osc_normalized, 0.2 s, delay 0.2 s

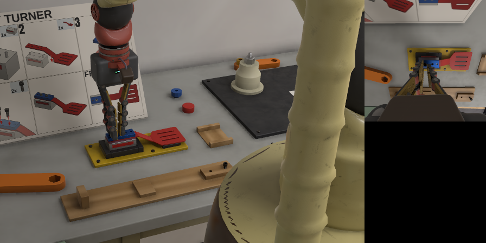R 660 -126 891, -1 0 -100, -32 -95 0, 9. Camera -262 595 1594, 61 -61 -51, -70 -72 3

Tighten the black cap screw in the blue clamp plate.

[0.015, 0.007, 0.000, -0.008, -0.004, -0.699, 1.00]
